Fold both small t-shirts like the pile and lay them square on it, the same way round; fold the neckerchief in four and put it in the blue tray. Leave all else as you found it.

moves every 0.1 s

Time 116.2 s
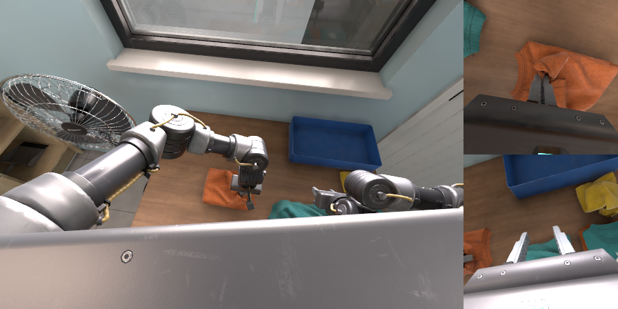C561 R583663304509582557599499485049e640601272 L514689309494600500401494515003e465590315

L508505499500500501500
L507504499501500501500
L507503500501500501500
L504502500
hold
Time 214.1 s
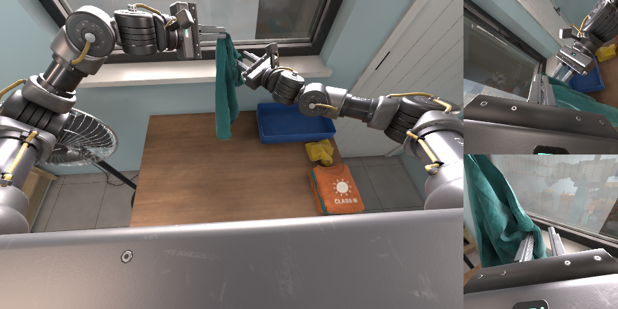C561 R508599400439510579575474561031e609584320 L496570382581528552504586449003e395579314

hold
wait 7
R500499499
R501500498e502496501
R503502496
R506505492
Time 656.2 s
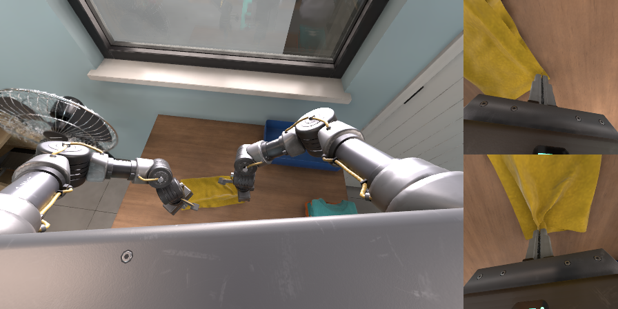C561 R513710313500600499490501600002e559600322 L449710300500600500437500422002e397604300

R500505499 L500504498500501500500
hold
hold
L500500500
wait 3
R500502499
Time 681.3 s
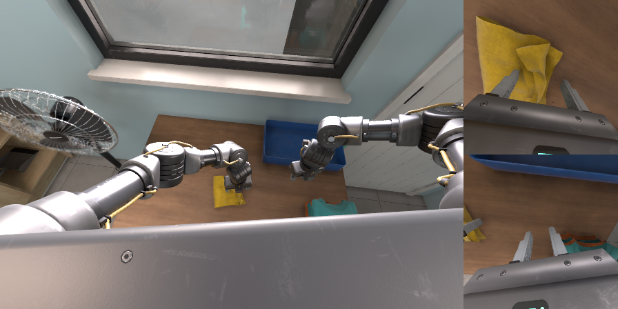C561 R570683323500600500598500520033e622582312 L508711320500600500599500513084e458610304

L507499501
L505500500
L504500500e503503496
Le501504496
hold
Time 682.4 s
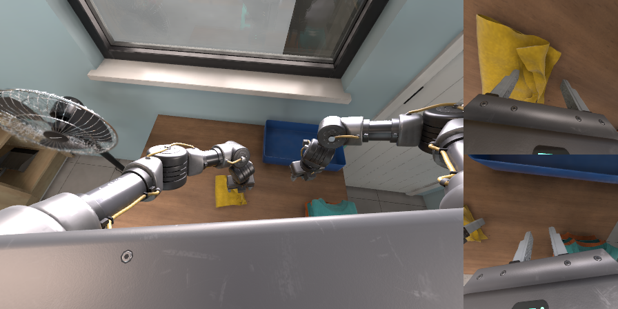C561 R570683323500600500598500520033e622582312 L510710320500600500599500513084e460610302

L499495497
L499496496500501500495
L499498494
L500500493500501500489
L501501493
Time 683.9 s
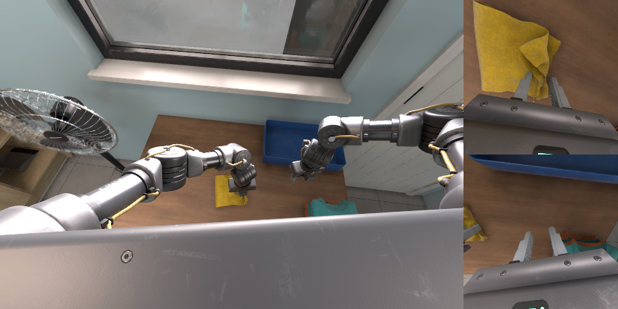C561 R570683323500600500598500520033e622582312 L512709316500600500599500511036e459611302

hold
hold
hold
L500499500500500500497
L501499500500500500496
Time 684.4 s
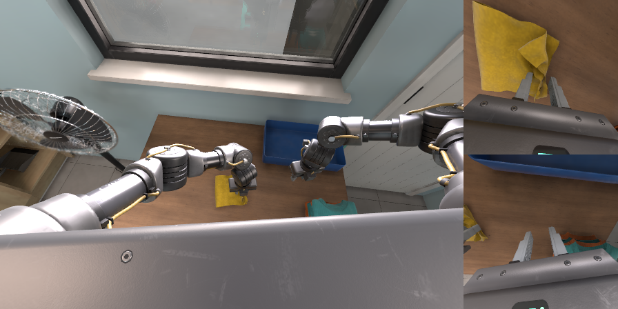C561 R570683323500600500598500520033e622582312 L512709316500600500599500511033e460611302

hold
hold
L500500500
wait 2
L500500500500500500503
hold
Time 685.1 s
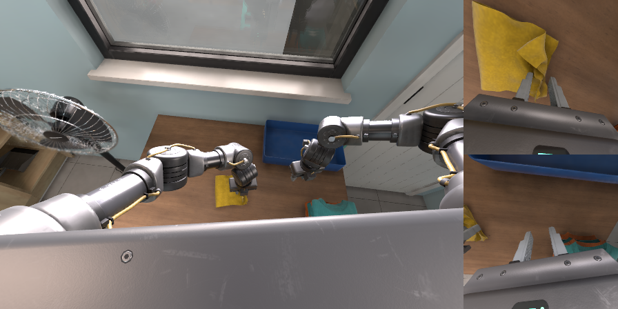C561 R570683323500600500598500520033e622582312 L513709316500600500599500511032e460611302

hold
hold
L500500500500500500497
L500500500500500500509
hold
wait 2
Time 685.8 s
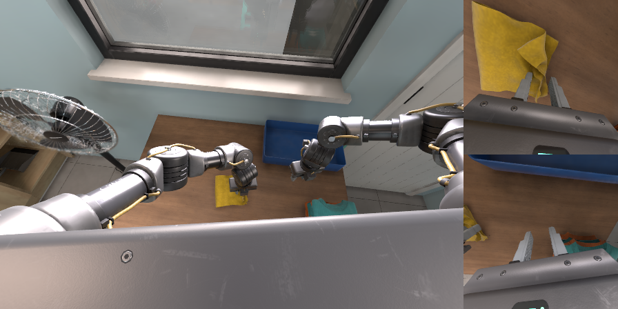C561 R570683323500600500598500520033e622582312 L513709316500600500599500511034e460611302

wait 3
L501500500500500499504
L503500500
L504500500500500498509
L506499501500500498500
L507499502500500497505
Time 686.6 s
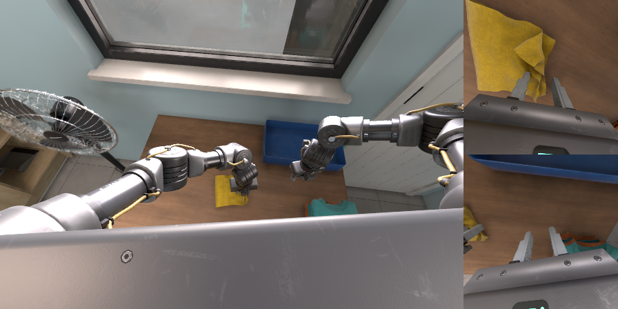C561 R570683323500600500598500520033e622582312 L514709316502600500599498511043e460611302

L510500503500500496500
L511500503501500496504
L512500503501500496500
L513501504501500495500
L513501505500500494500
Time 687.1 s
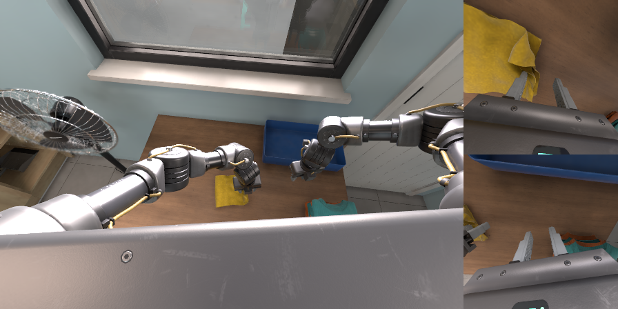C561 R570683323500600500598500520033e622582312 L520709318509600501599491511052e461611301

L514501506500500494500
L514501506500500495500
L514501505500500495500
L512498505500500495500
L509496506501500496497
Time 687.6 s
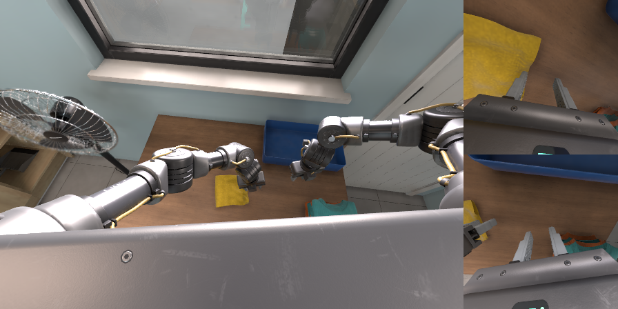C561 R570683323500600500598500520033e622582312 L527709321518598500598482511052e464611300

L504492507
L501489506500500499500
L498487505500500500500
L495488505500500502500
L491489504500500503500
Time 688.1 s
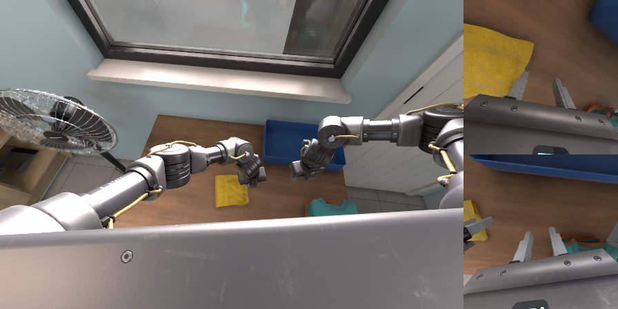C561 R570683323500600500598500520033e622582312 L527704324519598501598481511049e462609303

L489490504499499504500
L487491503499500504500e495493508
L486491503500500503503e493493509
L485493503500500503500e492495507
L485496503500500504504
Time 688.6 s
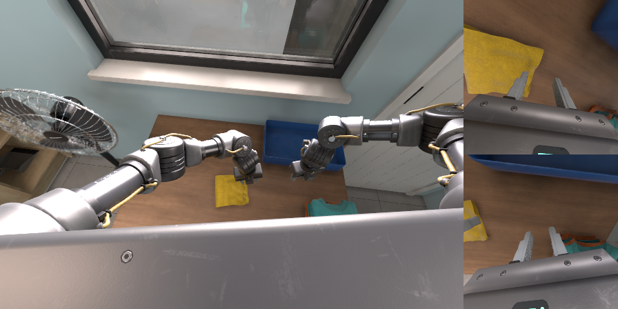C561 R570683323500600500598500520033e622582312 L521699326513599501598487512052e458606306

L486498503
L487499503500500503500
L487500503499500503500
L487500502499500503500
L486500502500500503503
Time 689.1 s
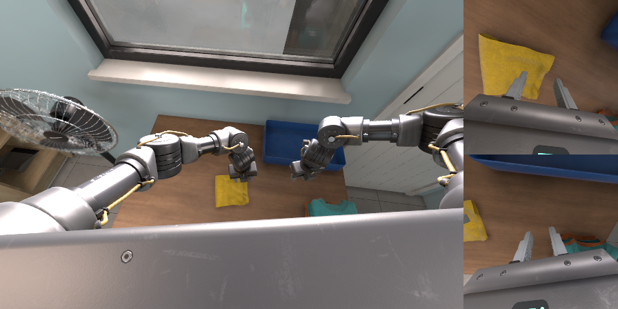C561 R570683323500600500598500520033e622582312 L514699327508600500599492511053e456605308

L486500502500500503504
L486500502500500502500
L486500502500500502500
L486500502500500502500
L487500502500500502500
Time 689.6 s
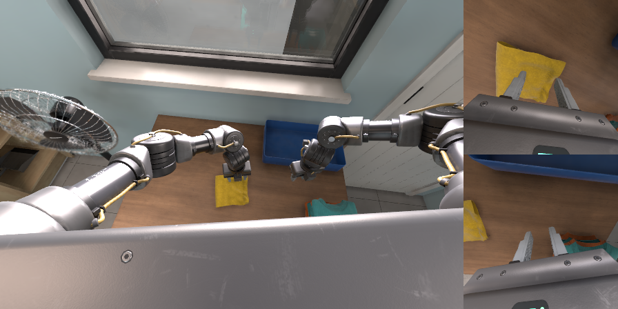C561 R570683323500600500598500520033e622582312 L507699328504600500599496511057e452605309

L489500502500500502500
L490500502500500502503
L492500501500500502500
L493500501
hold
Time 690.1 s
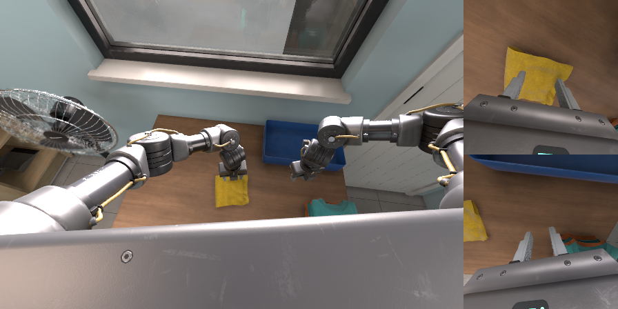C561 R570683323500600500598500520033e622582312 L502699329501600500599499511060e449605309

L497500500
hold
hold
hold
R499500500 L498499500500501500500
R497500500 L495498499500502500497
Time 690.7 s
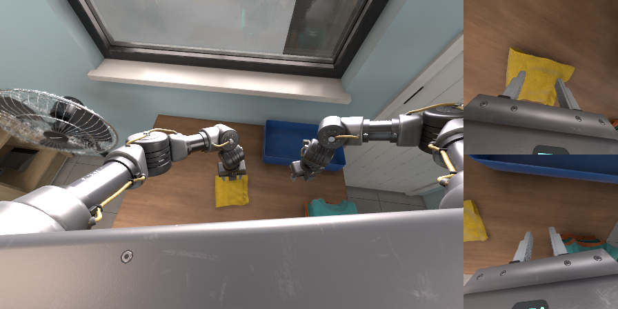C561 R570683323500600500598500520033e622582312 L501699329501600500599499511060e448605309

R493500500 L490496498501504499500
R489501499 L485495496501505497500
R484501499 L479493494501508496500e464498504
R480502499500501500500 L474492493502510496496e458496504
R475503499e479506512 L470491491502511495500
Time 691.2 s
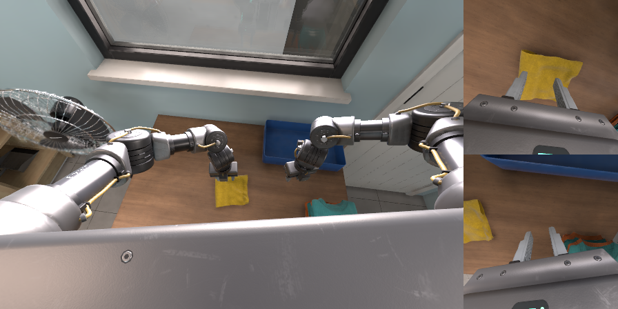C561 R564683323500600500598500519033e617584315 L493696327505600502600495499053e434604311

R473504498500501500497e475507513 L468490488502512495500
R470504499500501500497 L467489488502513494500
R468505498500502500500 L466489487502513494495
R466505498 L466489486503513494500
R465506498500501500500 L466489485505513495500
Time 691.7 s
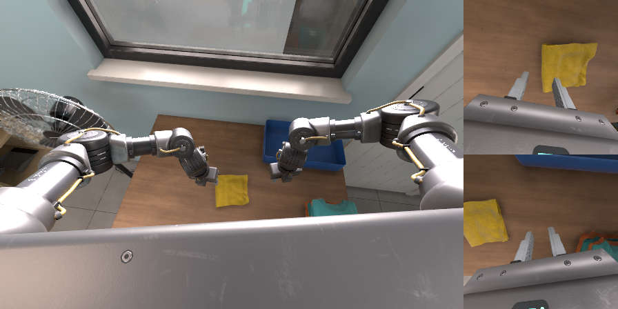C561 R549686322500600500599500517030e604588321 L477690321516599505596486477048e408602307

R462507498500502500500 L464489483506513495500
R458508498e459510509 L463489481507513494496
R455508497500502500500 L462488480507513494500
R453509498 L461488479508513494500e445485465
R454510497500502500500 L464489479508513494500
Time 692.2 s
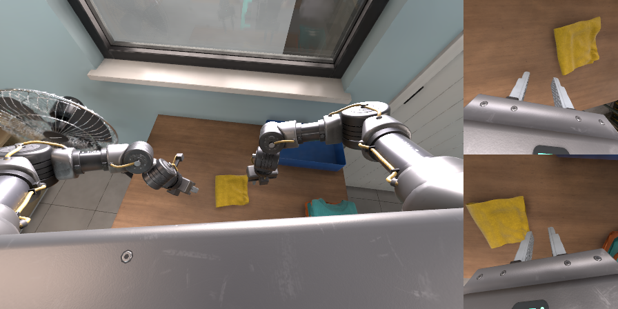C561 R528690321500600500599500514030e583594324 L458684311527596512587482454044e381597293

R455509498 L467490480508513494497
R459509498500502500500 L473492483507512494500
R463509498500502500500 L476494485507510495500
R465509498 L479495487507508495500
R466509498501502500497e465505494 L481495488507507495500
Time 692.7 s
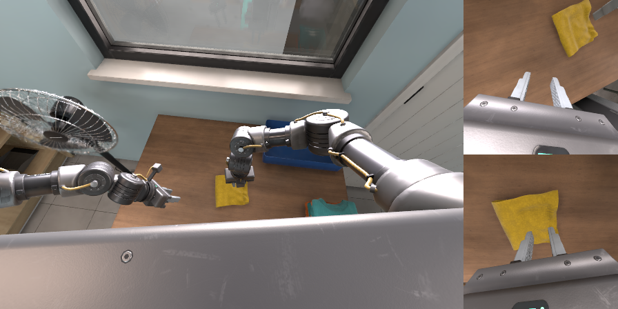C561 R507695320501600499599500511030e562600322 L444680302538591518574481436041e362590274

R468509498501502500497e466504494 L482496489507506495500
R470509498500502500500e469504492 L484497489506506496500
R473509498500502501500e472504492 L487497491505505496500
R476507499e476503492 L490498493505505496500
R481506499e481505492 L493499494505504496500
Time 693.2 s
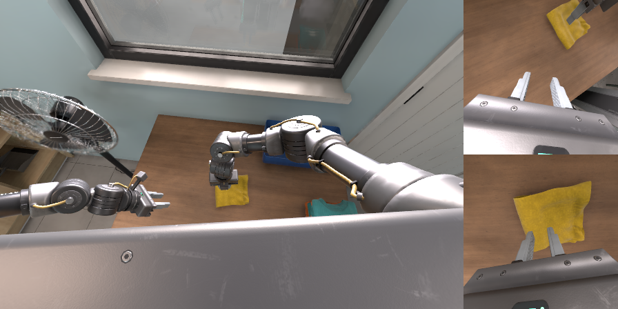C561 R493699319500600500600500508027e547602318 L437679298546586522566483427041e355585262

R486505499500501500500e486506491 L495499496504503497500
R491503500e492506493 L497499497502502498500
R495502500e496505495 L498500498501502499500
R497501500
hold
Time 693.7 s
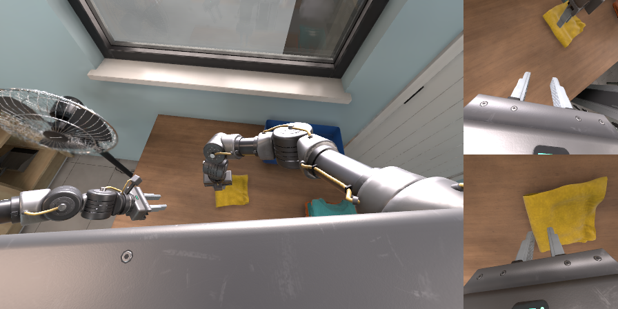C561 R488701319500600499600500507027e542604315 L435678296550583524562484424041e353584259

hold
hold
R500502500
R500505501
R499508501
R499510501501501500500
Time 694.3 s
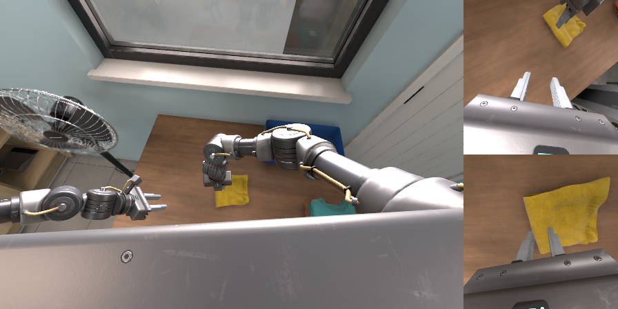C561 R488703319500600500600500507027e541605314 L435679296550583524563484424041e353584259

R499512501
R499512500
R499512500
R500511500
R500510500
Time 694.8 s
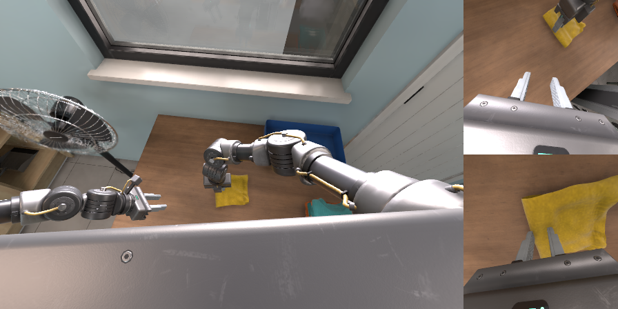C561 R487709319500600500600500506027e539607311 L435678296550583524563484424041e353584259

R500507500
R500504500
hold
hold
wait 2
R500502500
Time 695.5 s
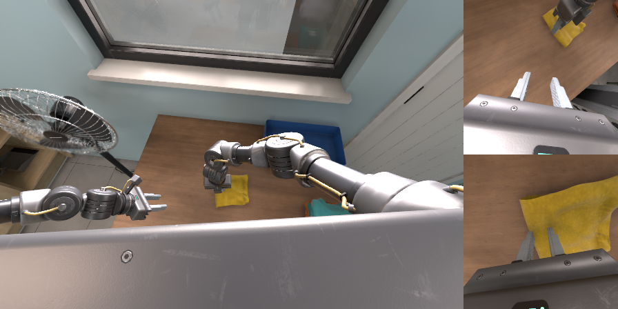C561 R487711319500600500600500506028e538608310 L435679296550583524563484424041e353584259

R500503500
R500504499
R500503500
R500504500
hold
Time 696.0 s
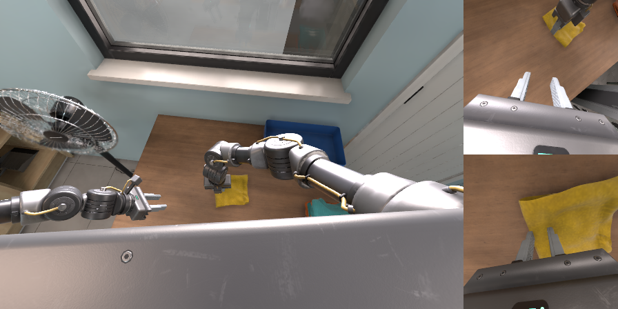C561 R487712320500600500600500506027e537608310 L435679296550583524563484424041e353584259

hold
R501503500500500500497
L500500501
hold
hold
hold
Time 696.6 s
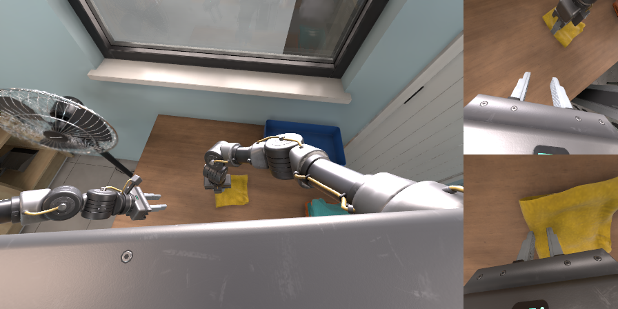C561 R487712319500600501600500506025e538608310 L435678296550583524563484424041e353584259

hold
R501503500500500500496
hold
R501504499
hold
R501503500500501500496
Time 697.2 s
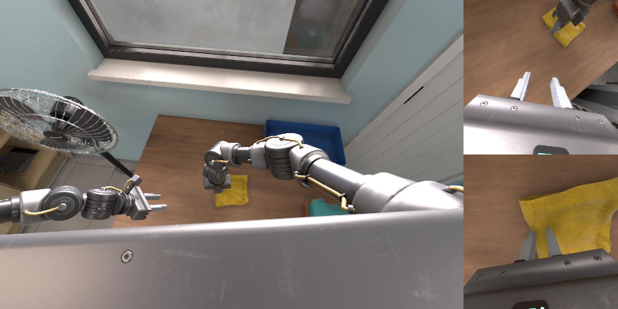C561 R487712319500600501600500506018e538608310 L435678296550583524563484424041e353584259

hold
hold
hold
R502504500500500500496
hold
R502503500
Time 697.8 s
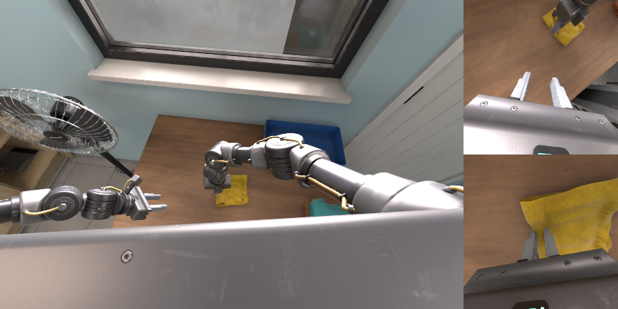C561 R487712320499600501600501506015e538609310 L435678296550583524563484424041e353584259

hold
R502503500500500499493
R502504499500500499493
R502504499500500500495
hold
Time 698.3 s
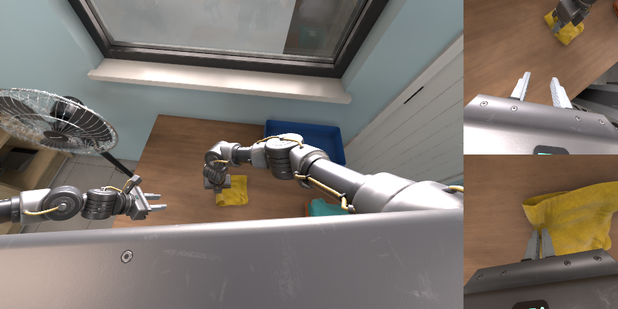C561 R487712319499600501600501506007e538609310 L435678296550583524563484424041e353584259

R502503500
hold
hold
hold
R502504499
hold
hold
hold
R502503500
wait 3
R501500500
R502500499
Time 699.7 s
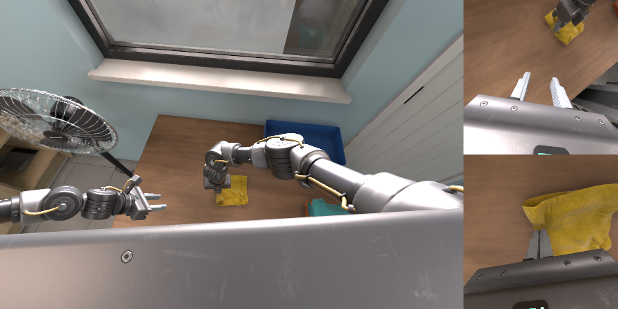C561 R487712319499600501600501506002e538609310 L435678296550583524563484424041e353584259

R502498499499500499500
R502494499
R502490500
R502490500
R502490500
